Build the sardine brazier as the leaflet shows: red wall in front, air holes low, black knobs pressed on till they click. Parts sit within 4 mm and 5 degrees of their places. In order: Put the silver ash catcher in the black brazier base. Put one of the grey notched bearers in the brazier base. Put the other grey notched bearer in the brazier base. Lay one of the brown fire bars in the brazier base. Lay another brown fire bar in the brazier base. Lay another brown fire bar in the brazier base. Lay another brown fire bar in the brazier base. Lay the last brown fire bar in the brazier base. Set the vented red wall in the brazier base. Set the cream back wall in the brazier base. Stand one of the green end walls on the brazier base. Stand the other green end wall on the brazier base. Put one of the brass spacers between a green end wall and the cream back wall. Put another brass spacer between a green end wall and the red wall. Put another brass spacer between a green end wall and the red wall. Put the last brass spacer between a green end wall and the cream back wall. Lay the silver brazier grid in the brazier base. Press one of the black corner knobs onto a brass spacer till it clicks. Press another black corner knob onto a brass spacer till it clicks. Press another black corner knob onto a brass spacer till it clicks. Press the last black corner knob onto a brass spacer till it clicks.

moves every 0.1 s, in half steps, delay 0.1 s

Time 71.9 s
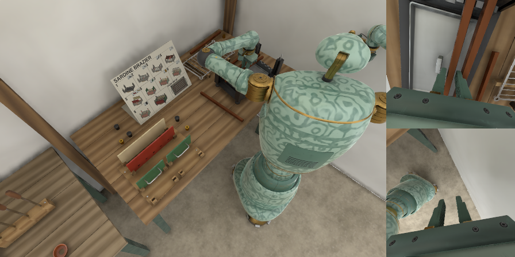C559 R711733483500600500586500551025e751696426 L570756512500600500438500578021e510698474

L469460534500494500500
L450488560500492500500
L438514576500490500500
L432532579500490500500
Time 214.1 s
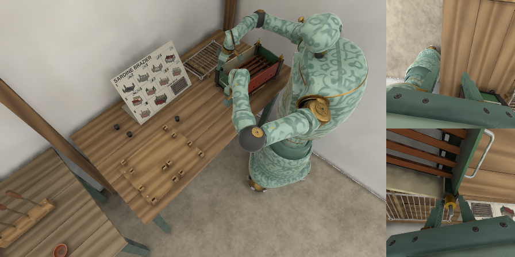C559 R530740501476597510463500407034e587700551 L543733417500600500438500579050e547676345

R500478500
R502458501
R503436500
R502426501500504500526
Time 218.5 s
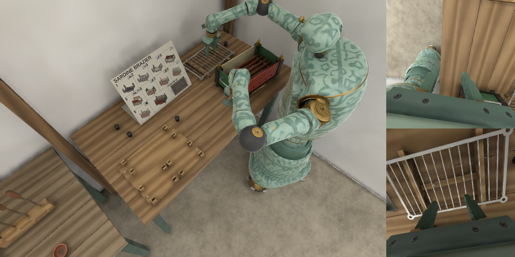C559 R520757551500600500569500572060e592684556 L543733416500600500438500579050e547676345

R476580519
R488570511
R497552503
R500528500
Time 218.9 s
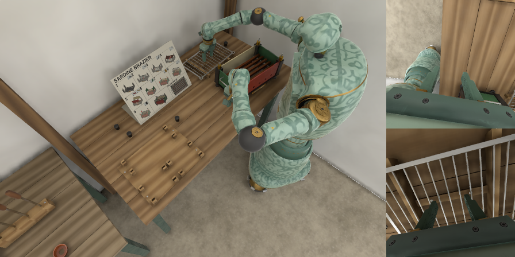C559 R516772554500600500569500572060e586695550 L543733417500600500438500579050e547676345

hold
hold
hold
R502498501500500500460
R502498501500500500460
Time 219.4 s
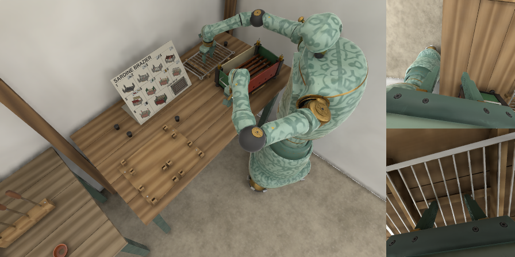C559 R516774554500600500569500572060e585698550 L543733417500600500438500579050e547676345

R500498500500500500460
R500498500500500500490
R500484500500500500490
R500460500500500500490e502474504
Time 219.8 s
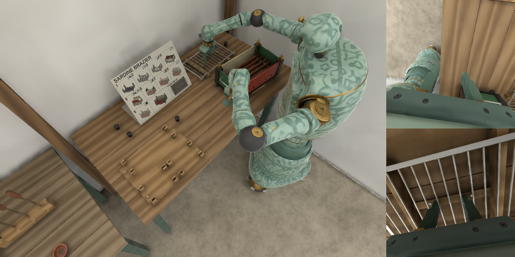C559 R516774554500600500569500572049e585698550 L543733417500600500438500579050e547676345

R501432498e508456509
R504408498502502501500
R507392495500504500500
R509378492500504500500
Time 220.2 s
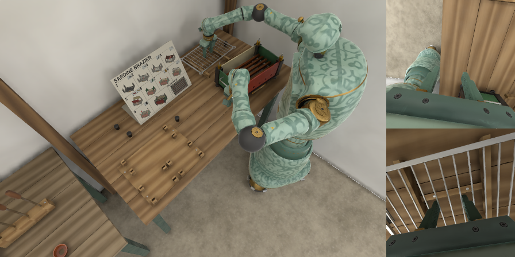C559 R516760554500600501570499572049e587690552 L543733417500600500438500579050e547676345

R521374484500504500500
R534374474499504502500e540424517
R554392459499504502500
R574420442498504499500
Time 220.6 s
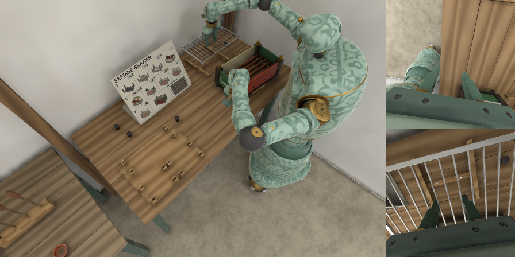C559 R521736550499600501572500569049e592677555 L543733417500600500438500579050e547676345

R591450430498504499500
R600470422498504499500
R603480419498504499500
R603484419500504497500
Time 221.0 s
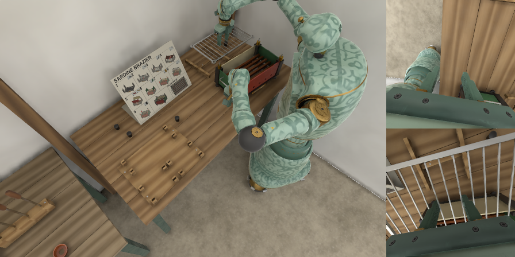C559 R542727534499600501575500566049e609666562 L543733417500600500438500579050e547676345

R603484419498504499500
R604484418498504499500
R605486420
R602490421500502497500
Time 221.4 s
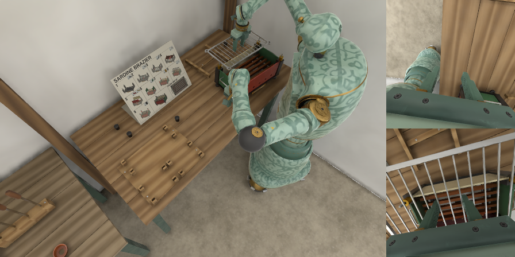C559 R560725520499600501577500563049e616663564 L543733417500600500438500579050e547676345

R586502433498504499500
R558520455
R532524477
R513512490
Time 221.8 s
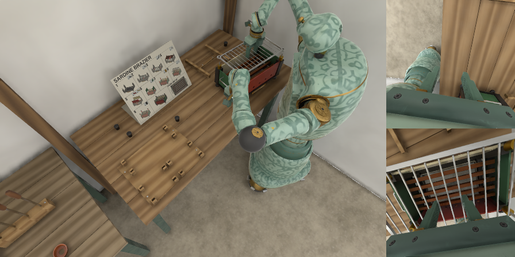C559 R575727508499600501579501562049e620659564 L543733416500600500438500579050e547676345

R505500497
hold
hold
R501498498
R500504497
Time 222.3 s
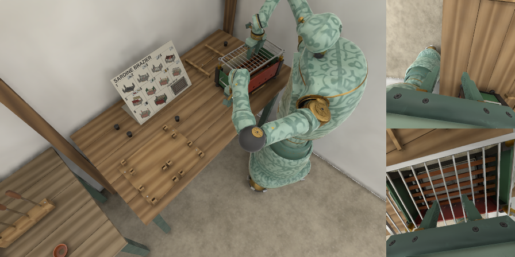C559 R576729508499600500579500562049e620660564 L543733417500600500438500579050e547676345

R500506497
R498508499
R501508498
R501508498498500499500
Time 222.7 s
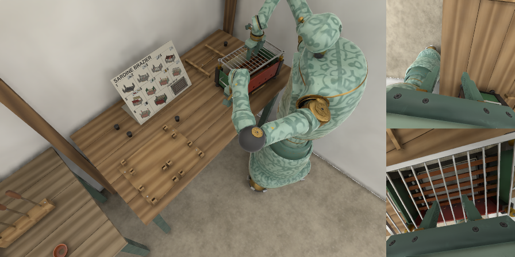C559 R576730508499600500579500562049e618661564 L543733417500600500438500579050e547676345

R501506498
R500506500
R501506498
R501508498
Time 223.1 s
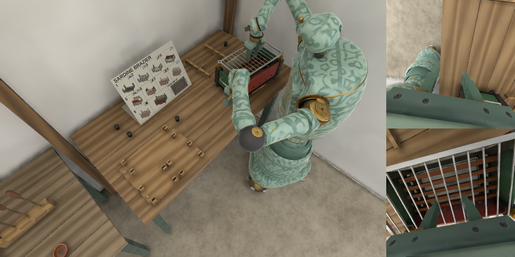C559 R576733507500600500579500562049e618662565 L543733417500600500438500579050e547676345

R501508498
R503508500
R502506501
R501506498
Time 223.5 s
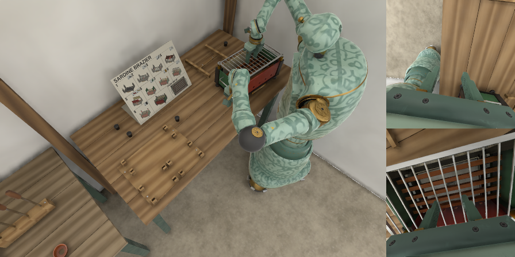C559 R576736507500600500579500562049e617664565 L543733417500600500438500579050e547676345

R501508498
R501508498
R502506501
R503502500
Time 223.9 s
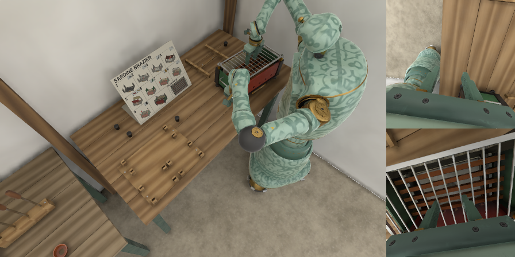C559 R576738507500600500579500562049e616664565 L543733417500600500438500579050e547676345

hold
R501496498
hold
hold
R502496501
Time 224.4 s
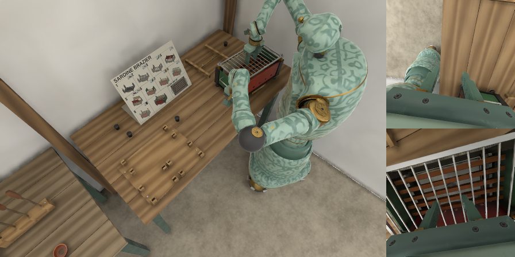C559 R576738507500600500579500562049e616664565 L543733417500600500438500579050e547676345

hold
hold
R501498498
R501502498500500500510
R501502498500500500509
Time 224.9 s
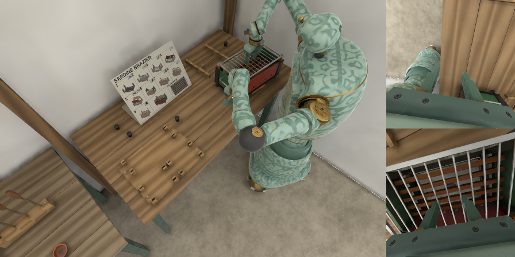C559 R576738507500600500579500562049e616665565 L543733417500600500438500579050e547676345

R503496500
R503472500
R499450504500500500492
R481448526
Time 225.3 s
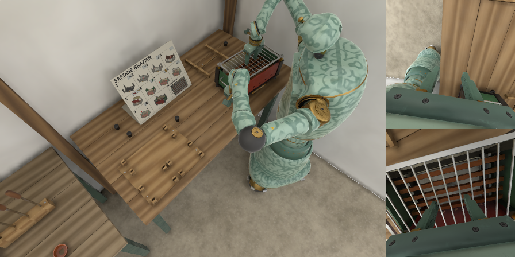C559 R576736507500600500579500562058e617664565 L543733417500600500438500579050e547676345

R460462552500498500500
R439484580500496500500
R430502595500494500500
R426514602502494501500
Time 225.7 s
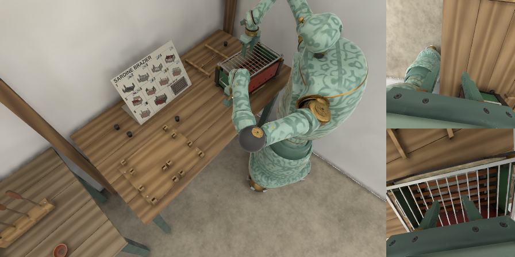C559 R566728520500600499577501563050e621665567 L543733417500600500438500579050e547676345

R429520605
R438522612503496500500
R449522616502494501500
R462522622
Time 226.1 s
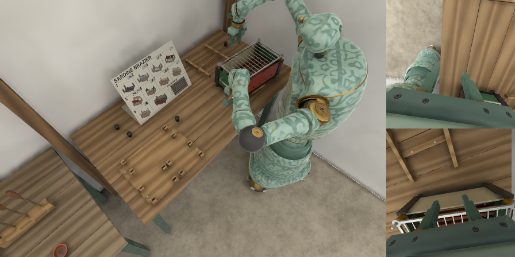C559 R554732539501600499576500566050e619670568 L543733417500600500438500579050e547676345

R475520627503496503500
R490520629503496503500
R501522628502494501500
R508532626
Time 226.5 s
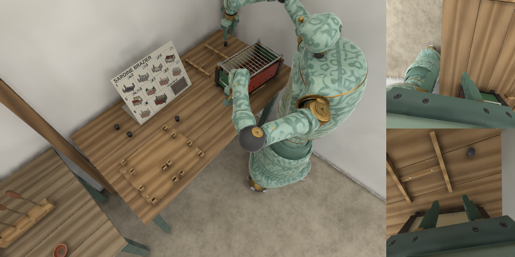C559 R548736564500600499573500568050e620676570 L543733417500600500438500579050e547676345

R509544619503496500500
R508566603504496501500e489528501
R508586582503494503500
R505586551
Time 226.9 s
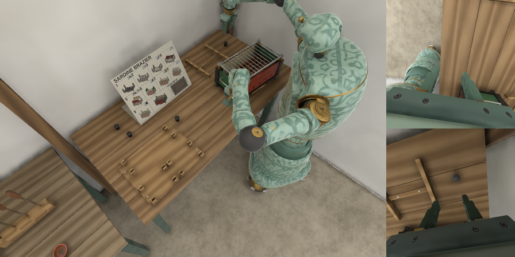C559 R550745588501600499571500570050e619683571 L543733417500600500438500579050e547676345

R502572523
R499542507503498500500
hold
hold
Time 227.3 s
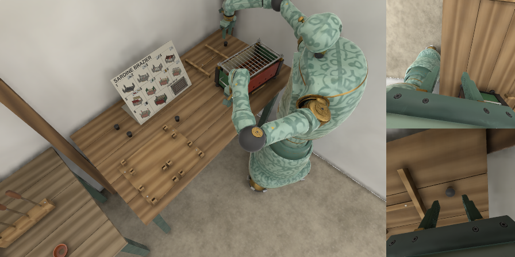C559 R550760595500600500569500572050e617689571 L543733417500600500438500579050e547676345

R501500498
R501504498
R500524497
R501546496499500502500
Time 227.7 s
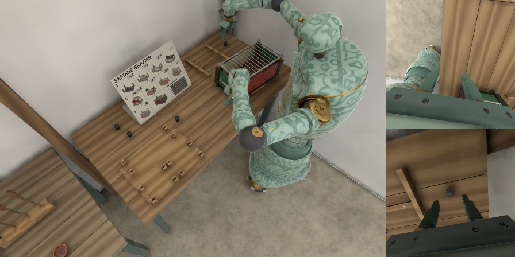C559 R550761595500600501569499572050e616690571 L543733417500600500438500579050e547676345

R501562496
R501564498
R500552500
R500538500
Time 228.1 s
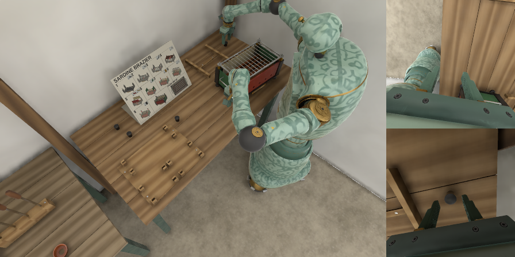C559 R550773595500600500569500572050e614695570 L543733417500600500438500579050e547676345

R500520500
hold
hold
hold
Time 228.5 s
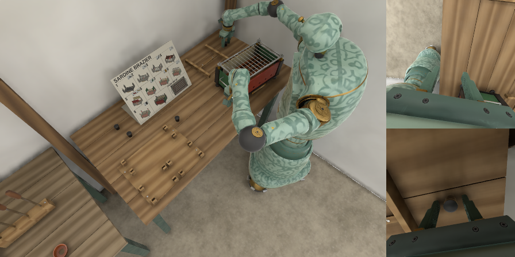C559 R550777595500600500569500572050e613697570 L543733417500600500438500579050e547676345

R501498498500500500460
R501498498500500500460
R503498500500500500460
R502498501500500500490
R498484496500494500490
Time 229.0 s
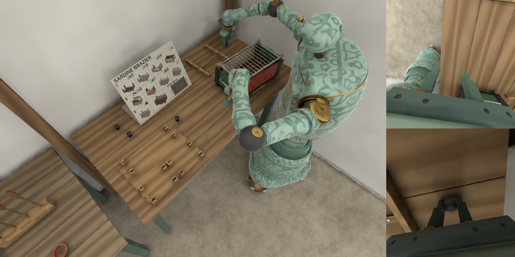C559 R550777595500600500569500572026e614697570 L543733417500600500438500579050e547676345

R493458489500482500490
R485430474500464500500e506466502
R475414458500448500500e498458499
R465406445500438500500
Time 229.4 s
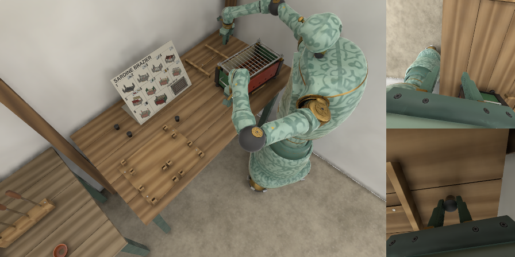C559 R548767591500600500555500583026e614691570 L543733417500600500438500579050e547676345

R460404438500436500500
R461406437500434500500
R460408436500434500500
R458408434500434500500
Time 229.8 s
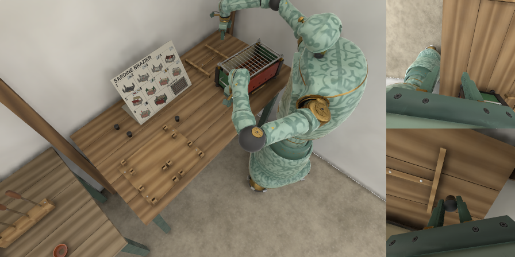C559 R541750580499600500518500598026e612685569 L543733417500600500438500579050e547676345

R457408433500434500500
R458408434500436500500
R460410436501436498500
R463418444501442498500
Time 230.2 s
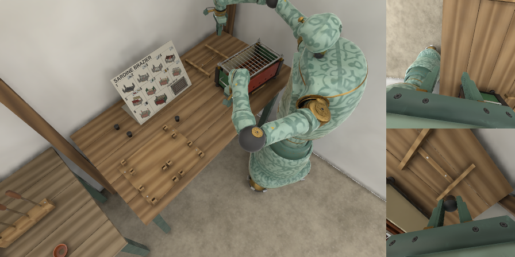C559 R532731567499600500471500596026e605678564 L543733417500600500438500579050e547676345

R470434452500452500500
R480456468499468502500
R491478485
hold
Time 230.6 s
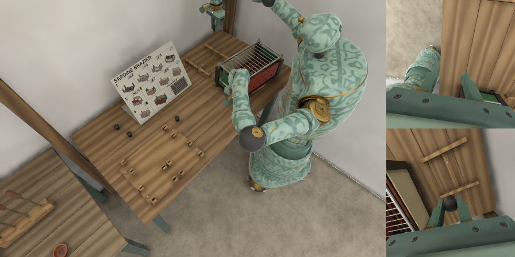C559 R525717556500600499438500579026e597673557 L543733416500600500438500579050e547676345

hold
B500501499
B498505493
B496514480
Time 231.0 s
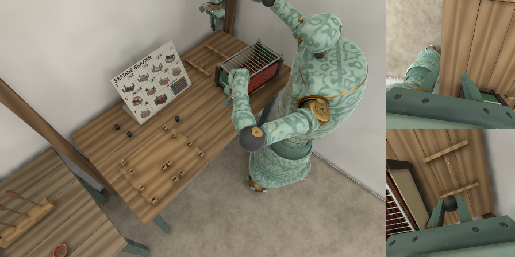C559 R526717557500600499439500579026e598673557 L543733417500600500439500579050e546676345

B493524465
B491534452
B488542441
B487548433
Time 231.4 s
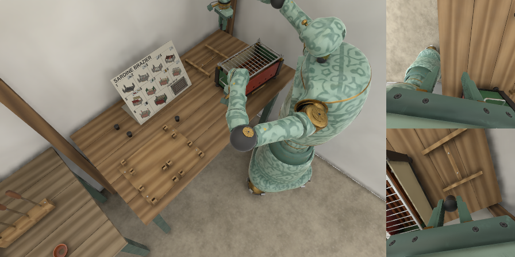C559 R543717558500600499450500587026e614673549 L542733417500600500450500586050e536676346

B487551428
B487552426
B487551428
B487548433
